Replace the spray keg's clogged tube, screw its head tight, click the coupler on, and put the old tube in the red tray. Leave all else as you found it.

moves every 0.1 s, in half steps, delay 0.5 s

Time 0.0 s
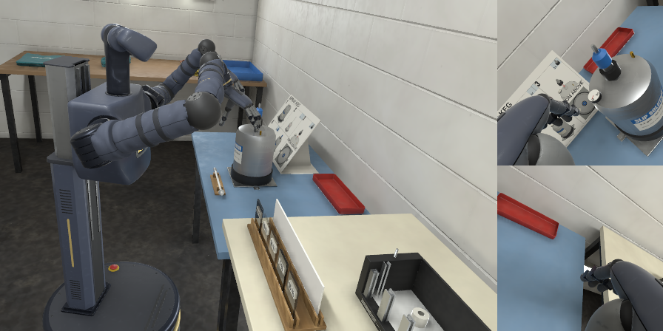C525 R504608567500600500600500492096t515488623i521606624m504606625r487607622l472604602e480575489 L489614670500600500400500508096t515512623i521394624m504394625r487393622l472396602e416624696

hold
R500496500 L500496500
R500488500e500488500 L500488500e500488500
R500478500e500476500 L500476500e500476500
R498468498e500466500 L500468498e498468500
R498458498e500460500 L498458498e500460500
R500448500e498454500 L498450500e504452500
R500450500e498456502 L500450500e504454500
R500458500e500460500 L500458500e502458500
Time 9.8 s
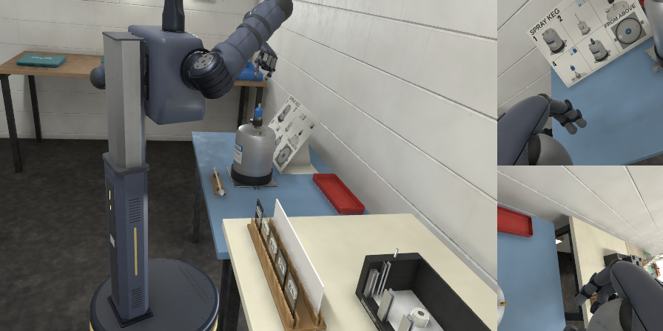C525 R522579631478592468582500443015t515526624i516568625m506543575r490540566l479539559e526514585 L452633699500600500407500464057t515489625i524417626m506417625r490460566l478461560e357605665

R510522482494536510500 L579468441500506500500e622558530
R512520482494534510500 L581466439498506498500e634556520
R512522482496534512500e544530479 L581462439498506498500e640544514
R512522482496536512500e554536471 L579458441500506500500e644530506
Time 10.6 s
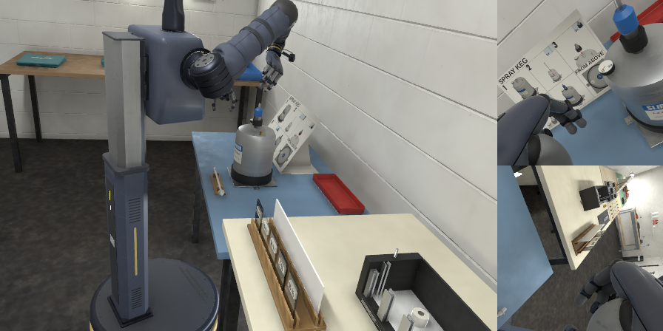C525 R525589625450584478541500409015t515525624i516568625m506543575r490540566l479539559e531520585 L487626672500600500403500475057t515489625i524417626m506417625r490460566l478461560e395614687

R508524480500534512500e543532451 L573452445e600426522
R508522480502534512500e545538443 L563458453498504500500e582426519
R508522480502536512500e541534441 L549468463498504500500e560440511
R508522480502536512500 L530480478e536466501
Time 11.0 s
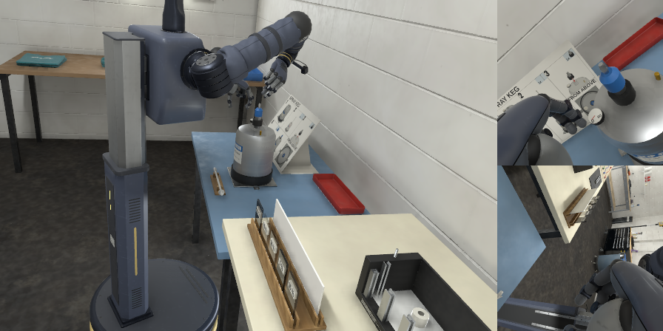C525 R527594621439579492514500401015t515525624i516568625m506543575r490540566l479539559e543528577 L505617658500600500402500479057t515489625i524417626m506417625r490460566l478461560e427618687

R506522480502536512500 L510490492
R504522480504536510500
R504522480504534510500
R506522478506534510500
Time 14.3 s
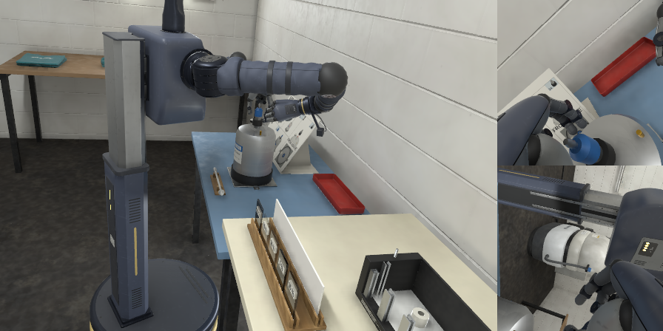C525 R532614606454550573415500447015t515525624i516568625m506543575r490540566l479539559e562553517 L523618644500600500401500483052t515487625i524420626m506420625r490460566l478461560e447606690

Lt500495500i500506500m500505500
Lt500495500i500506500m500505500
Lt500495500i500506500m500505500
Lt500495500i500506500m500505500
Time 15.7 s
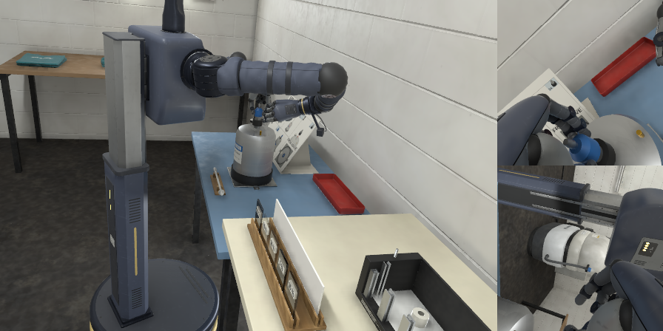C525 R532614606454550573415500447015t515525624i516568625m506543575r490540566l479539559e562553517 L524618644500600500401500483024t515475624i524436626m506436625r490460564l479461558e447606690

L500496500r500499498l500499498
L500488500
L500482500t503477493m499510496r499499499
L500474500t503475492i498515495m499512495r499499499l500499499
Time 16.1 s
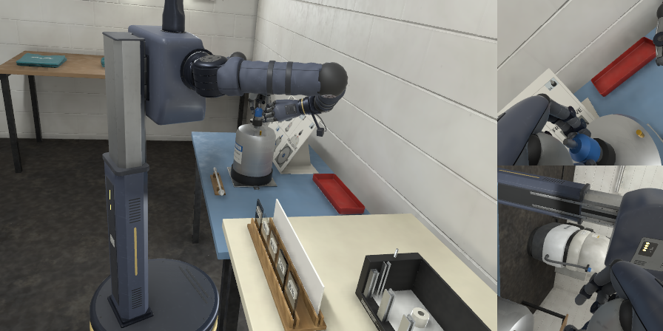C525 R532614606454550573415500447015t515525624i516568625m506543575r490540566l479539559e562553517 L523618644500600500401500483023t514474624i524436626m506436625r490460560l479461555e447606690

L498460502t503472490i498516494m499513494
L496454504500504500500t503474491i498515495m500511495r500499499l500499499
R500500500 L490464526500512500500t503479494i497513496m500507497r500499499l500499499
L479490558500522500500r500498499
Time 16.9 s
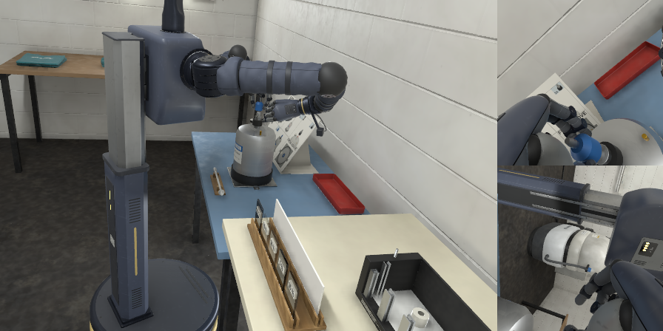C525 R532614606454550573415500447015t515525624i516568625m506543575r490540566l479539559e562553517 L523610644500600500401500484021t515473624i525436626m506438625r490459557l478459551e450602691

L473552562500534500500t504471490i497518494
L473560554500534500500m500510496
L475568548500536500500
L477574540500536500500
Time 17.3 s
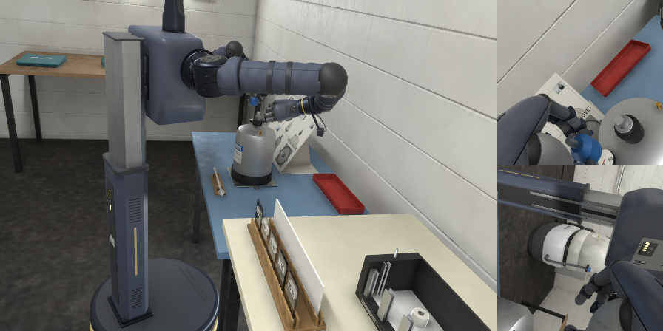C525 R532614606454550573415500447015t515525624i516568625m506543575r490540566l479539559e562553517 L518611657500600500400500502022t515474624i524436626m506437625r490457556l478458551e433600699

L479582532502536500500
L480590524502536500500
L482596516500534500500
L484598510500534500500
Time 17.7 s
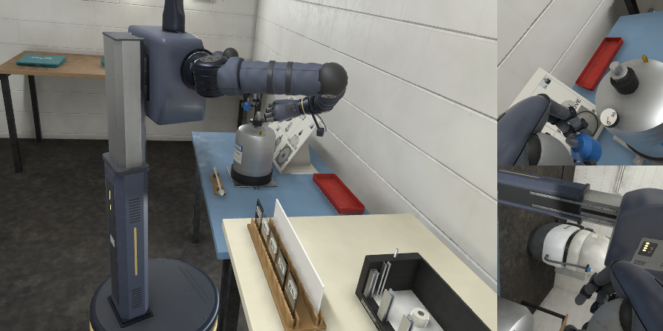C525 R532614606454550573415500447015t515525624i516568625m506543575r490540566l479539559e562553517 L512621672500600500404500529021t515473624i525436626m505438624r490457556l478458551e416599701

L488598506502530500500
L490596500502526500500
L492592498500520500500
L496588498500510500500
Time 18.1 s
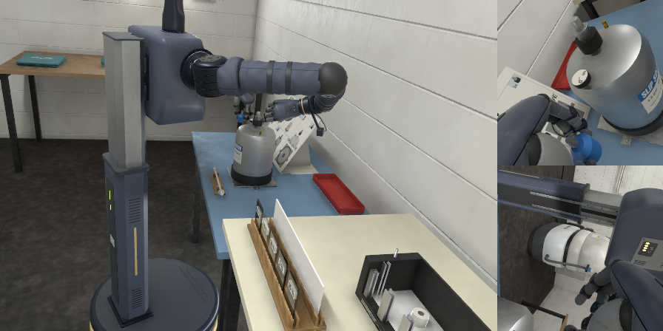C525 R532614606454550573415500447015t515525624i516568625m506543575r490540566l479539559e562553517 L507641682500600500417500556021t515473624i525436626m506438625r490457556l478458551e410602699

L498576498t505479494i496515495m500507498
L500562500t505477492i496516494m500507497
L500542500t505474491i496517494m500509496
L500518498t503479493i497514495m500506497
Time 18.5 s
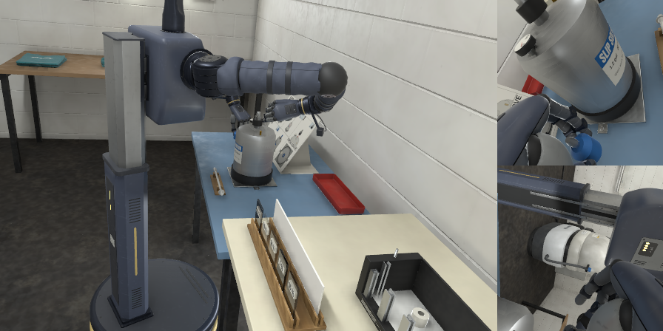C525 R532614606454550573415500447015t515525624i516568625m506543575r490540566l479539559e562553517 L504661683500600500431500572021t515473624i525436626m506438625r490457556l478458551e412609695

L500502500t503479494
Lm500505498
Lt502479494i498515495
L500498500500502500500
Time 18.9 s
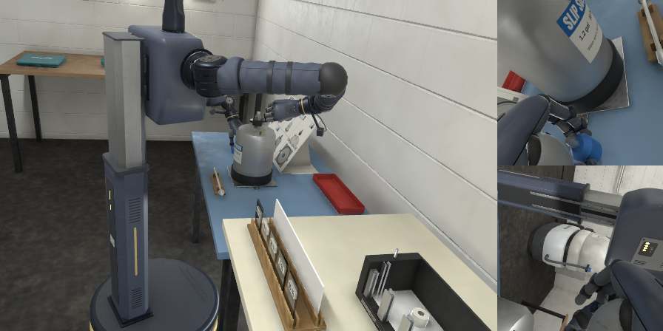C525 R532614606454550573415500447015t515525624i516568625m506543575r490540566l479539559e562553517 L503679683500600500436500577022t516474625i525436626m506438625r490457556l478458551e415615691

L500502500
L500514500
L502528500
L502532500
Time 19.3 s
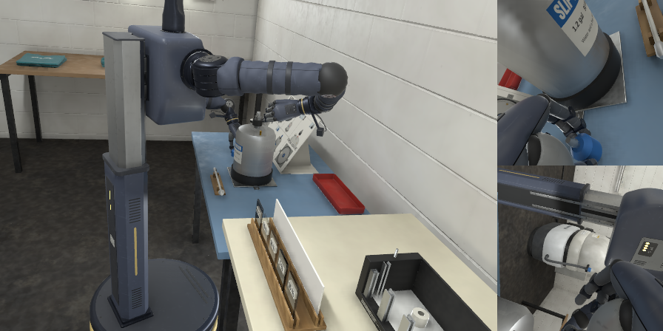C525 R532614606454550573415500447015t515525624i516568625m506543575r490540566l479539559e562553517 L503683683500600500436500577022t517474624i523436626m506438625r490457556l478458551e416616690

L500528500
L500516500
hold
L500500500
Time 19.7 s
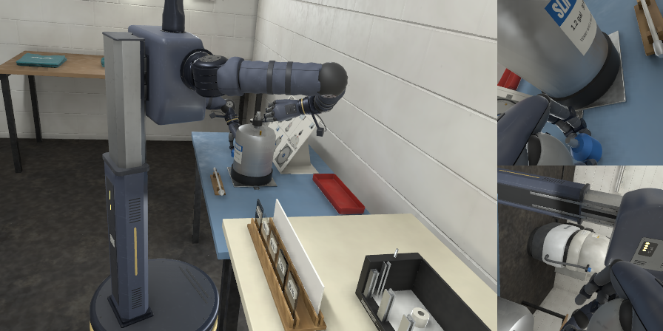C525 R532614606454550573415500447015t515525624i516568625m506543575r490540566l479539559e562553517 L503683683500600500436500577022t516474624i524436626m506438625r490457556l478458551e416616689

hold
Lt501484496i498511497m500504499
Lt500495499i499504499m500501500
Lt500501500i500499500m500499500
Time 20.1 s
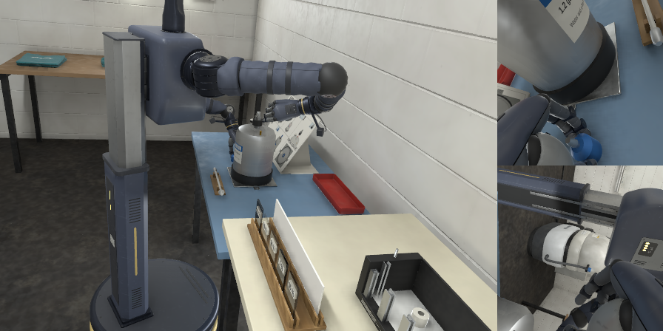C525 R532614606454550573415500447015t515525624i516568625m506543575r490540566l479539559e562553517 L504690683500600500436500577022t516474624i524436626m506438625r490457556l478458551e418619688

Lt500502500i500498500m500498500
Lt500503500i500497500m500497500
Lt500504500i500496500m500496500
Lt500510500i500488500m500488500r500502504l500502504
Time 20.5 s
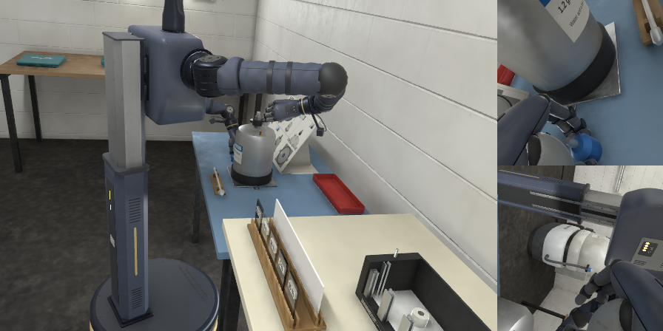C525 R532614606454550573415500447015t515525624i516568625m506543575r490540566l479539559e562553517 L504690683500600500437500577022t516474624i524436626m506438625r490457556l478458551e418619688

Li500488499m500487500r500501504l500501503
Lm500490500r500502507l501502505
hold
Lt499500500r500500503l500500502
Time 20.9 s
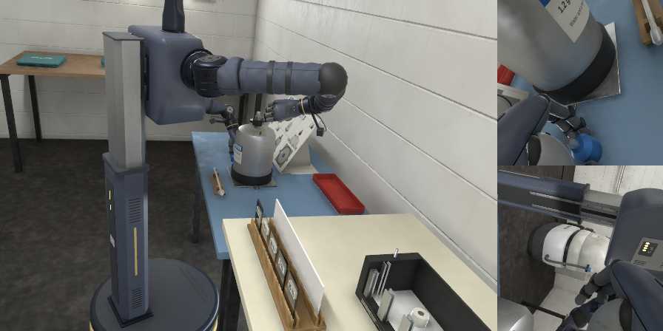C525 R532614606454550573415500447015t515525624i516568625m506543575r490540566l479539559e562553517 L504690683500600500436500577027t516477625i524433626m506435625r490457556l478458551e418619688

Lr500500502l500500502
Lr500500502
L500498500
L500494500r500500501l500500502
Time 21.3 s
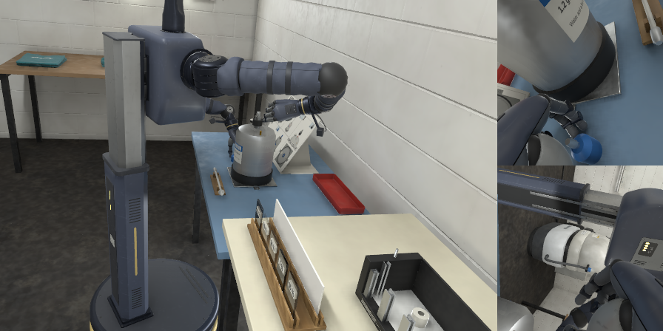C525 R532614606454550573415500447015t515525624i516568625m506543575r490540566l479539559e562553517 L504690683500600500436500577049t516486625i524421625m506422625r490459561l478460554e418619688

L500478500r500500501
L500460500e488480516
L500434500
L498410500500502500500l501500500
L496398500500508500500
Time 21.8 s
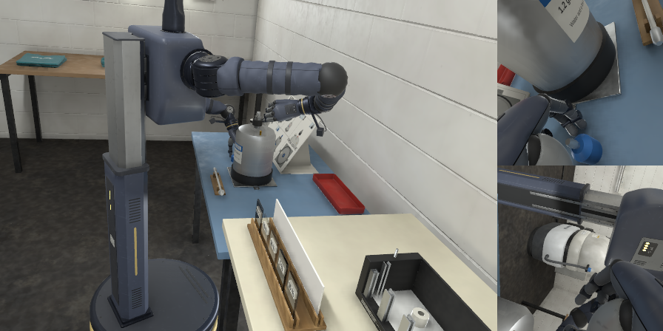C525 R532614606454550573415500447015t515525624i516568625m506543575r490540566l479539559e562553517 L504690683500600500436500577051t515486625i524420625m506421625r490459565l478461558e418619688

L494396498500516500500
L494394496498524500500
L496394492498530500500
L500394486500534500500
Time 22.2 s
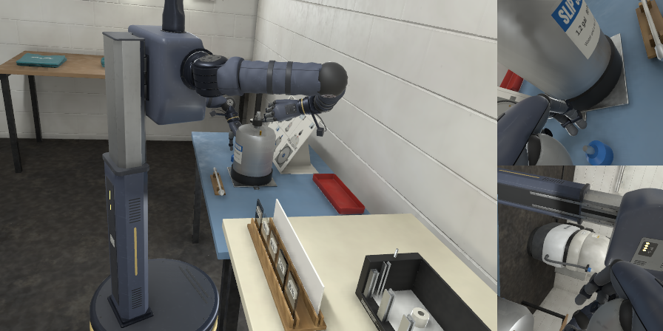C525 R532614606454550573415500447015t515525624i516568625m506543575r490540566l479539559e562553517 L504681683500600500437500577051t515486625i524420625m506421625r490459566l478461559e416615691

L504396480500536502500
L510402472498538502500
L515408464498538502500
L521416456500538502500e570472505
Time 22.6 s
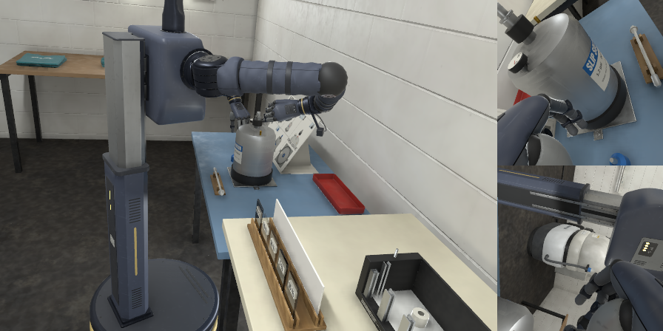C525 R532614606454550573416500447015t515525624i516568625m506543575r490540566l479539559e562553517 L502655682501600500448500586051t515486625i524420625m506421625r490459566l479461559e414607696

L527424448500538500500
L535432441500538500500
L541440433500538502500e588462491
L547450427500536500500e588446491
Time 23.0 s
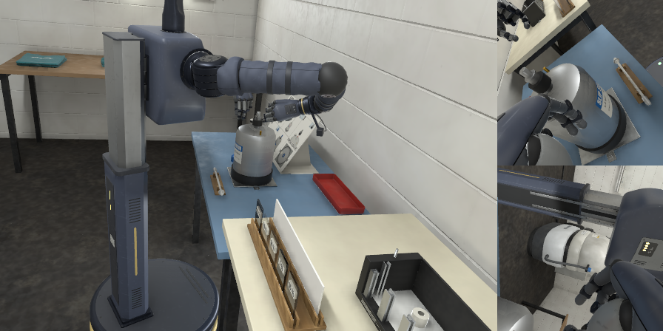C525 R532614606454550573416500447015t515525624i516568625m506543575r490540566l479539559e562553517 L503635678501600500470500595051t515486625i524420625m506421625r490459566l479461559e422601700

L551460421500536500500e590452479
L553476419498534500500e590458469
L549496425498530500500e577466465
L529530454500518500500e542496473
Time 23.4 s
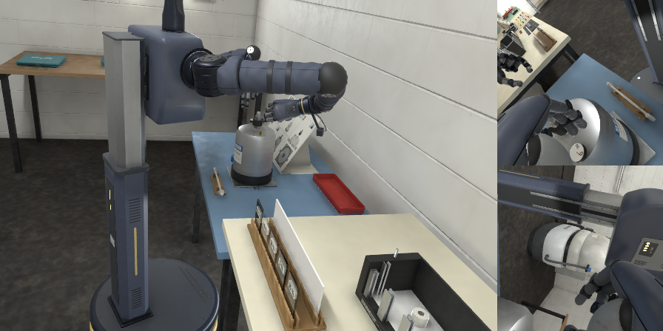C525 R532614606454550573416500447015t515525624i516568625m506543575r490540566l479539559e562553517 L509618667500600500499500600051t515486625i524420625m506421625r490459566l479461559e439595699

L510558484e508520488
L500562500
L498554504
L498548502
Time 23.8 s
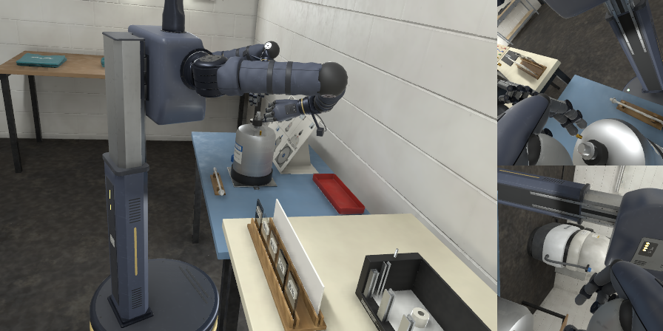C525 R532614606454550573415500447015t515525624i516568625m506543575r490540566l479539559e562553517 L521609648500600500530500596051t515486625i524420625m506420625r490459566l479461559e459584695

L500542498
L500524498
hold
hold
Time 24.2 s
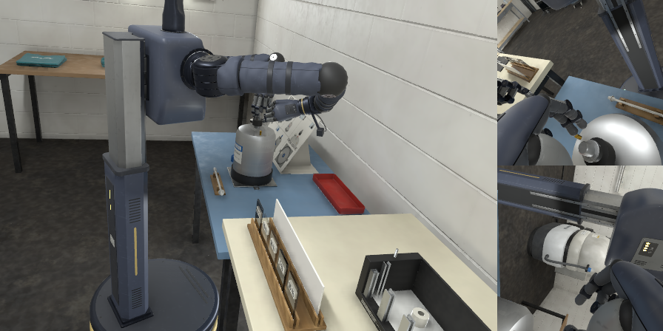C525 R532614606454550573415500447015t515525624i516568625m506543575r490540566l479539559e562553517 L524620644500600500535500594051t515486625i524420625m506420625r490459566l479461559e464586691

L500500500
Lt500496500i500504500m500504500
Lt500495500i500505500m500505500
L500498500500496500500t500495500i500505500m500505500
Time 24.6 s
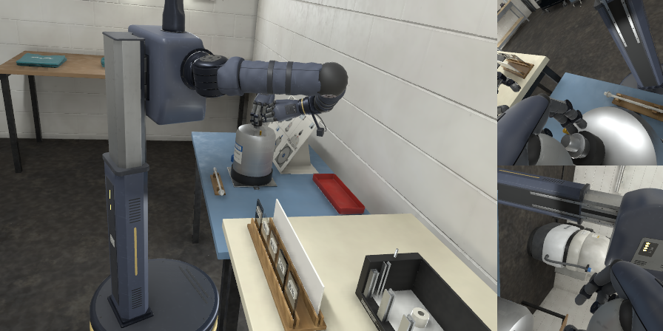C525 R532614606454550573415500447015t515525624i516568625m506543575r490540566l479539559e562553517 L524627644500600500534500594051t515486625i524420625m506420625r490459566l479461559e463590690

L500498500500492500500t500495500i500505500m500505500
L500500500500486500500t500495500i500505500m500505500
L498500500500476500500t500495500i500505500m500505500
L498500500500464500500t501495499i499502500m500502500
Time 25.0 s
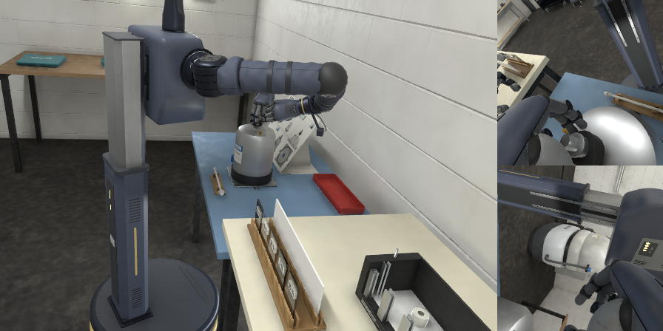C525 R532614606454550573415500447015t515525624i516568625m506543575r490540566l479539559e562553517 L524628644500600500534500594047t515484625i524422625m506423625r490459566l479461559e463590690

L500500502500438500500t503482496i499507499m500507498r500500498l500500498
L500500502500410498500t504471491i498512497m499512495r500500497
L498500500500400498500t504468489i498514496m499515494r500500497l501500497e423506533
L498500500498398500500t504468489i498517495m499516494r500500497
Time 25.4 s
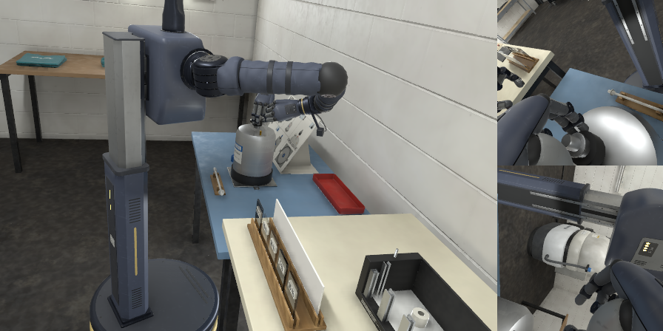C525 R532614606454550573415500447015t515525624i516568625m506543575r490540566l479539559e562553517 L524627644500600500526500596037t514480625i524427625m506428625r490459566l479461559e462591691

L498500498498400500500r500500497l501500498
L498500496500402500500t504469490r500500497l500500498e460526501
L500498496500402500500i498516496r500500497l500500498e482540486
L500498498500402500500
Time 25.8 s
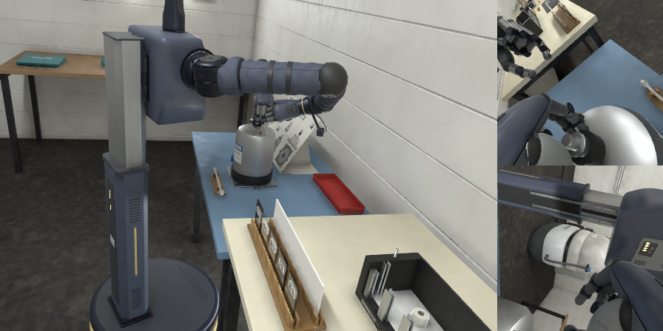C525 R532614606454550573416500447015t515525624i516568625m506543575r490540566l479539559e562553517 L524627644500600501473499596034t514477624i524428625m506429625r490459564l479461558e451594696

L500500498500400498500r500499497l500499498
L502500496500398500500e548528469
L502498498502398500500
L504498498502398500500r499499499l500499499e579526447
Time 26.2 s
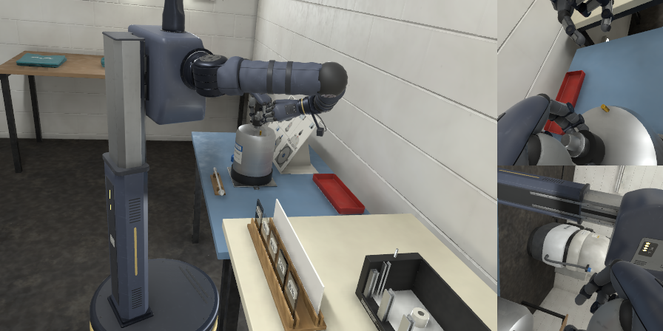C525 R532614606454550573416500447015t515525624i516568625m506543575r490540566l479539559e562553517 L523627644500600500419499559033t514477624i524429625m506429625r490460561l479460555e439596699

L504498498502414500500
L504498498502434500500e559498467
L504498496500446502500r500499499l500499499e564432505
L504498496500448502500e570378525
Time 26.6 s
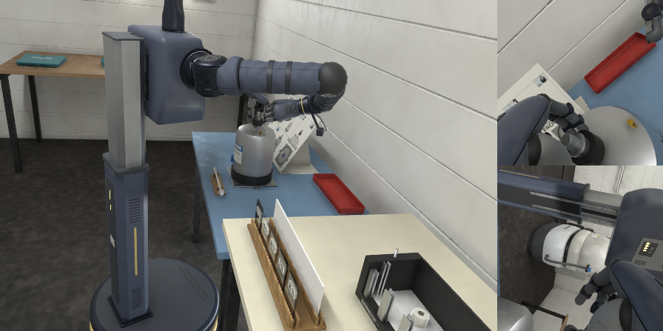C525 R532614606454550573416500447015t515525624i516568625m506543575r490540566l479539559e562553517 L523627644500600499403500478033t514477624i523429625m506429625r490459557l479460552e443603694

L504500498502438502500e578352513
L502498500502426502500t507468490e580358487
L502498500502414502500e571386467
L504500500500404504500e565410451
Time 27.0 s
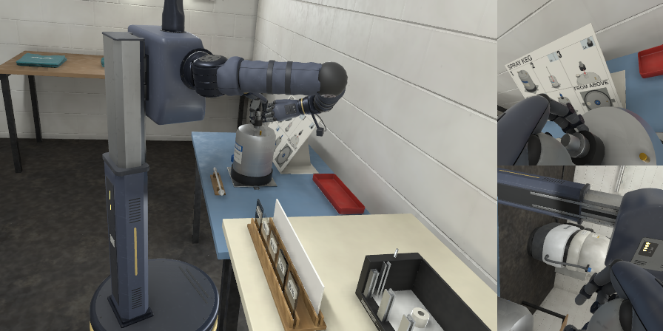C525 R532614606454550573416500447015t515525624i516568625m506543575r490540566l479539559e562553517 L523627644501600499432500427033t513477624i523429625m505429625r490458557l478459552e456606685

L504498502500416502500e547434457
L502498502502454502500
L502498502502486502500
hold
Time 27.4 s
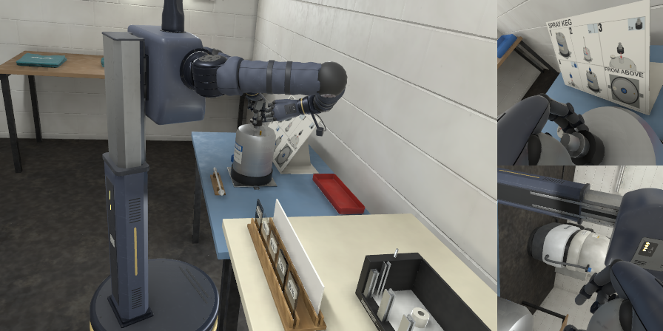C525 R532614606454550573415500447015t515525624i516568625m506543575r490540566l479539559e562553517 L523627643501600499476500403033t513477624i523429625m505429625r490457556l478458551e472578687

hold
L500500500500500500500t507468490r500499500
hold
hold
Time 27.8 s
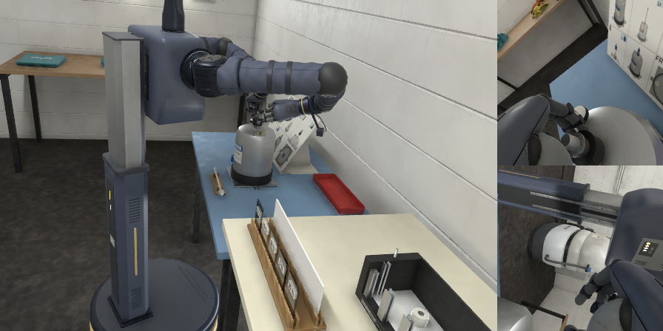C525 R532614605454550573415500447015t515525624i516568625m506543575r490540566l479539559e562553517 L523627643501600500523500403033t513477624i523429625m505429625r490457556l478458551e481565680

hold
L504500502502502502500t503477494i499512498m500511497
L504500502502506502500t501493499i500503499m500503499e506482494
L504498502502516502500t500501500i500499500m500499500
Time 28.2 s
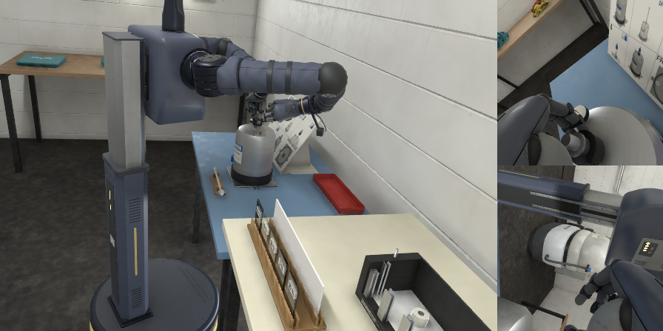C525 R532614606454550573415500447015t515525624i516568625m506543575r490540566l479539559e562553517 L523627643501600500523499403033t514477624i523429625m506429625r490457556l478458551e481565680

L504500502500530502500t500502500i500498500m500498500
L504500502500560502500t500503500i500497500m500497500
L500500502502588500500t500504500i500496500m500496500e467464535
L498498502502600500500t500506500i500494500m501493500r500500503l500500503
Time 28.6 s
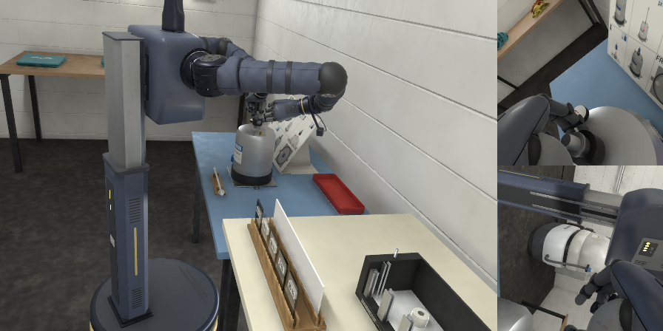C525 R532614606454550573415500447015t515525624i516568625m506543575r490540566l479539559e562553517 L523627643501600500523499403033t515478625i523428625m505429625r490457556l478458551e481565680

L498498500500604500500i500497500m501496500r500502506l501502505
L498500500500604500500t500502500r500504505l501503506e427472555
L498498502500602500500r500502505l500501503
L500498502500602500500r500501504l500500502e415480549
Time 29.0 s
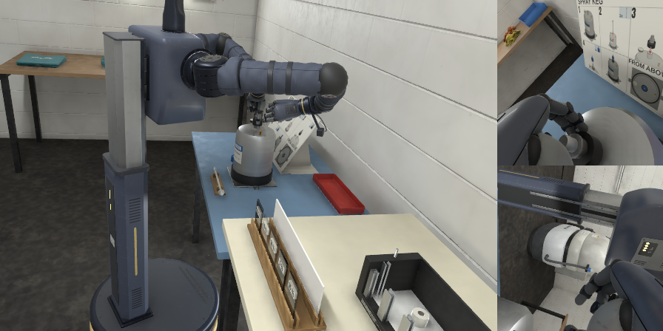C525 R532614606454550573415500447015t515525624i516568625m506543575r490540566l479539559e562553517 L524627644500600500487500401040t515481625i524425625m505426625r490457556l478458551e479561682

L500498502500602500500l500500502
L498500500500596500500r500500502e436476527
L498500502498590500500
L502500502498576500500l501500501
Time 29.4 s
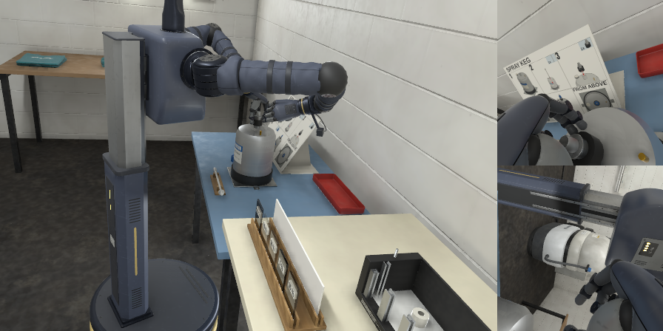C525 R532614606454550573415500447015t515525624i516568625m506543575r490540566l479539559e562553517 L524627644500600500421500439050t515486625i524421625m506421625r490460562l479460556e467554693

L504498502498556500500
L502498502498546500500l500501501e506458486
L502498502500542500500e508480490
L502498502500542498500e498526506
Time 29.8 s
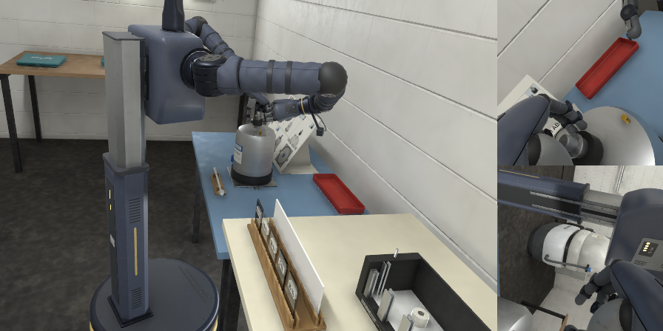C525 R532614606454550573415500447015t515525624i516568625m506543575r490540566l479539559e562553517 L523627643499600501400499501049t515486625i524421625m506421625r490460565l478460558e451549701

L500500502500550500500e486572522
L500502502500556500500e488594522
L500500500498560500500e494596514
Re500502498 L500500500500568500500e514590500
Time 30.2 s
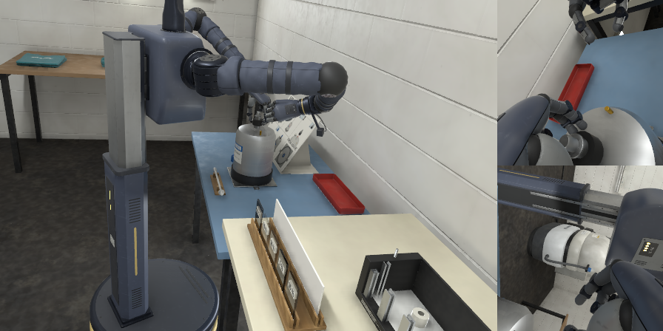C525 R532614606454550573415500447015t515525624i516568625m506543575r490540566l479539559e562553517 L523627644500600500414499551049t515486625i524421625m506421625r490460566l479461560e448540700

L500502500502586500500
L500502500500598500500
L500502498500604500500
L500500500500604500500e581506453
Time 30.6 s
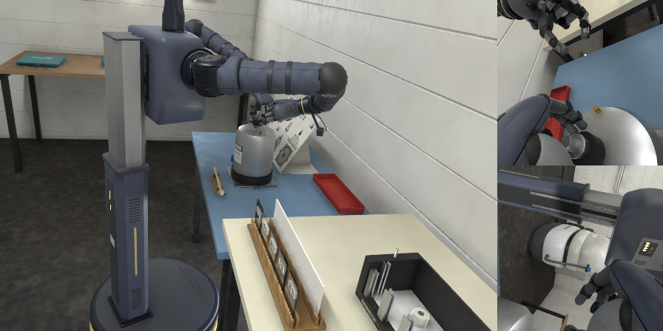C525 R532614606454550573415500447015t515525624i516568625m506543575r490540566l479539559e562553517 L524627644500600500435500576049t515486625i524421625m506421625r490460566l478461560e447552703

L500500500502604500500
L500500500502604500500e581484441
L500500498502604500500
L502498500504604500500e563482441
